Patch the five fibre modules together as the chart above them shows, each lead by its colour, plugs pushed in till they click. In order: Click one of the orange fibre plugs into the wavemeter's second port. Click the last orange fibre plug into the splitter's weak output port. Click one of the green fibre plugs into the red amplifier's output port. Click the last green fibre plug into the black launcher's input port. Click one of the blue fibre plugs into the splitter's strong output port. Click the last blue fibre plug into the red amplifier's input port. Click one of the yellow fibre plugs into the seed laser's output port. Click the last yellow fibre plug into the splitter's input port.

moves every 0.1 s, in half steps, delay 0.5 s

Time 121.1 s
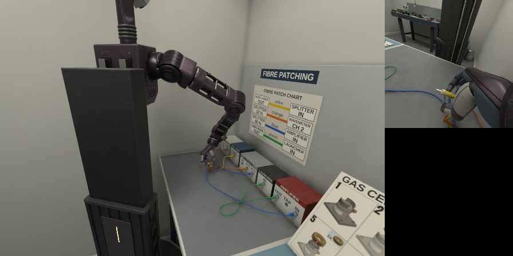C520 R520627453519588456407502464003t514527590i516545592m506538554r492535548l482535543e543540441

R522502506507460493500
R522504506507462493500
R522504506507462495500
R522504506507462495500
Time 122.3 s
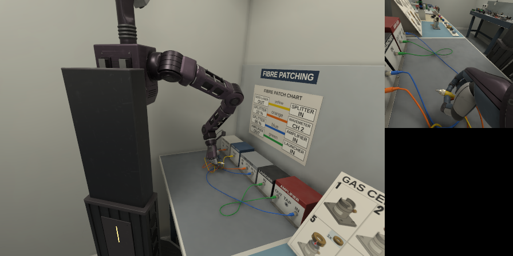C520 R536629459550587500466519408003t514527590i516545592m506538554r492535548l482535543e542533454

R522508506508460500500
R525508505510462500500e510500468
R538510509508468500500e510502466
R551512511506476499500m500500501l500499501e507502470
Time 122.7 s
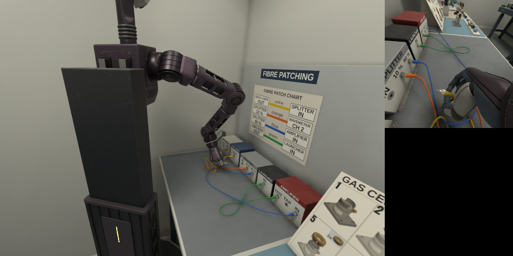C520 R541630461549585519492526404003t514527590i516545592m506538554r492535548l482535543e543533452

R558514513504486499500e504504479
R551512513t501506498i501494497e502504487
R532506508t501505499i500495498m500500499l501500500
hold
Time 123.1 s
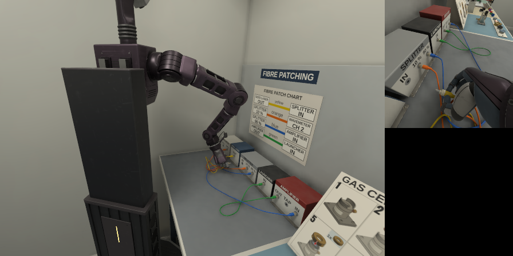C520 R547632463541583537518532407003t514527590i516545592m506538554r492535548l482535543e545532448

Rm500499500
Ri501494497m500500501
hold
hold
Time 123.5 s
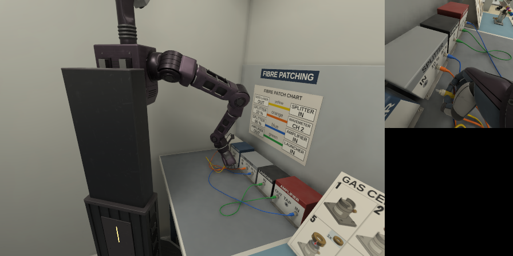C520 R558635466537583542526534410002t514527590i516545592m506538555r492535548l481534544e545533444

hold
R498500498
hold
hold
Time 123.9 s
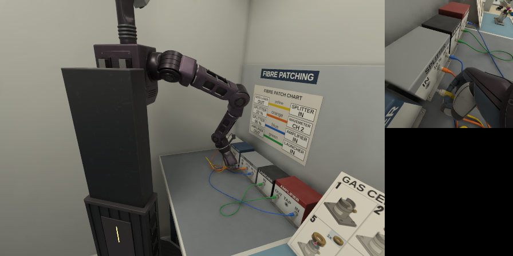C520 R558635466538583542526534410002t514527591i515545593m506537555r492535548l482534544e545533443

hold
R509498502
R517496505500500502500
R519496504
R517498505
R513498504
R511498504
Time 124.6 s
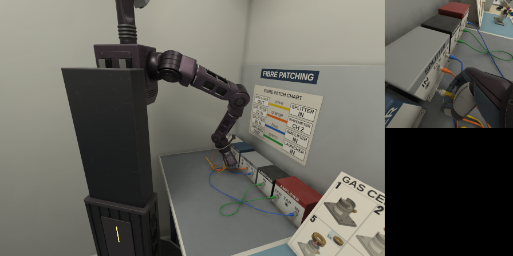C520 R558635466538583542526534410003t514526591i516545593m506538555r492535548l482534544e545533443

hold
hold
Rt501507497i501494496
Rt501506498i501494497m500500499
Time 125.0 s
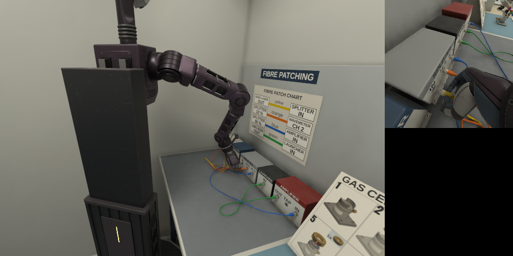C520 R562635467537583542526534410003t514526591i516545593m506538555r492535548l482534544e546532443

Ri501494496
R502500502t502512495i502489493m499500500
R505500503t504519489i504482487m500500501r500500501
R507498505t505526482i506477479
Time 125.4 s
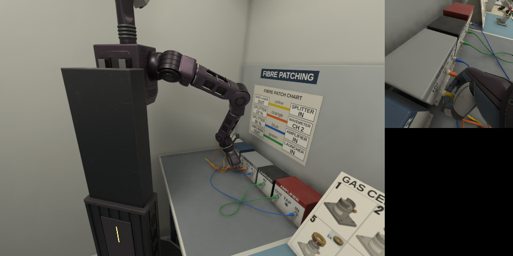C520 R563635467537583542526534410002t513527591i516545593m506538555r492535548l482534544e546532443

R509498506t506528479i506474474m500500499r500501499l500500499
R509498506i507474474l500501499
Rm500500498
Rt507527479
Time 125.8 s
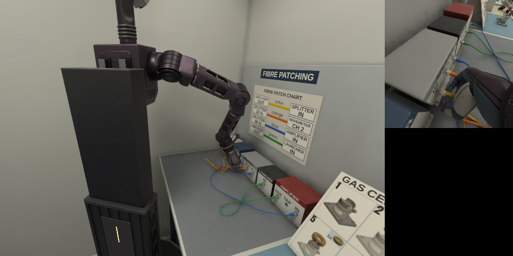C520 R564635467537583542526534410002t513528590i516545592m505538554r492535548l482534544e546532443

hold
hold
R506498509498512502500
R507498513499524504500
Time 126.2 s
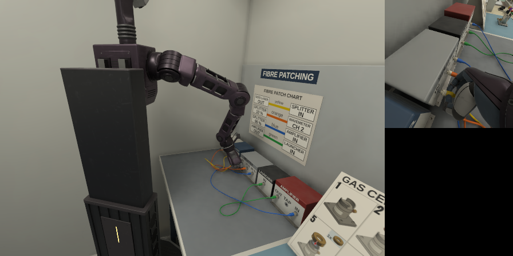C520 R564635467537583542526534410000t512530590i515546593m505538554r492536548l482535543e546532443

R507498515499524504500
R511498514499518504500
R515498513500510502500
R516498511
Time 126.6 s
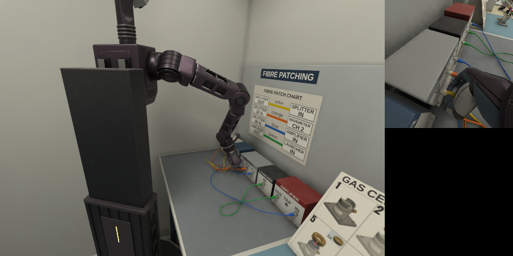C520 R565635467537583542525534409000t511530590i515547593m506538553r492536547l482535543e546532443

R516498511
hold
hold
hold
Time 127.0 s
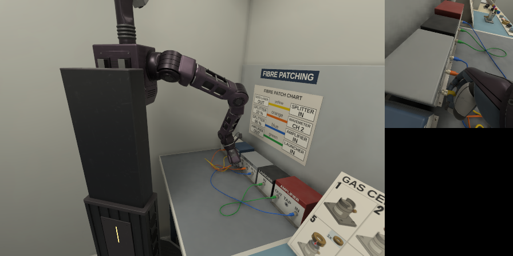C520 R565635468540585535509534406000t509532589i515548592m506538553r492536547l482535543e545533445

R513498514
R515498515
R516498517
R516496517t512522482r500500499
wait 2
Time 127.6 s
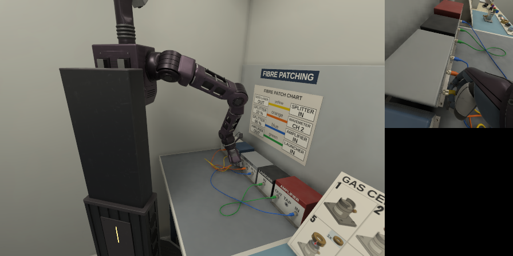C520 R566635468540585535509534406000t507534588i515549592m506538553r492536547l482535543e545533445

R517498515
hold
hold
hold
